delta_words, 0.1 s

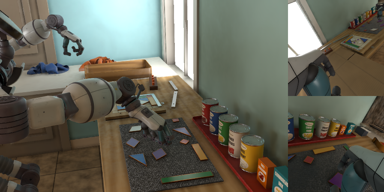R 22 598 1058, 13 98 13, 72 -1 -69, 30, tips 24 23 134, 25 93 135, 9 54 93. L -468 419 1893, -3 98 -17, -99 0 17, 19, tips 25 -31 133, 25 -86 135, 9 -54 93. Camera 641, -2 35 94, 100 6 0

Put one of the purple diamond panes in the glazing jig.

R right 3 down 23 near 24 tipnear 1 cw 5 tipleft 1 close 1t500500500i499500500m500500499 L down 1 close 1m499500499
